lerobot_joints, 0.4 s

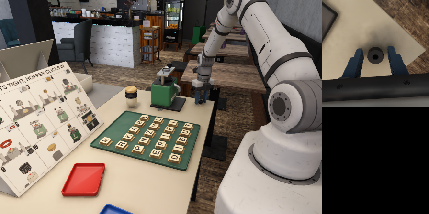R joints 48 53 88 0 38 -17, 463 -449 16, 0 0 -100, -52 -85 0, 42. Torso joints 506. Base. Camera 107 525 500, 47 -75 -46, -84 -54 2
{"j1.pos": 48.1, "j2.pos": 53.1, "j3.pos": 88.4, "j4.pos": 0.1, "j5.pos": 38.2, "j6.pos": -16.6, "grip.pos": 38, "t1.pos": 505.7, "forward.pos": 0.0, "left.pos": 0.0, "turn_left.pos": 0.0}

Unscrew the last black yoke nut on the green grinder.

{"j1.pos": 47.1, "j2.pos": 48.5, "j3.pos": 87.9, "j4.pos": 0.1, "j5.pos": 43.3, "j6.pos": -15.6, "grip.pos": 38, "t1.pos": 505.8, "forward.pos": 0.2, "left.pos": 0.0, "turn_left.pos": 0.0}
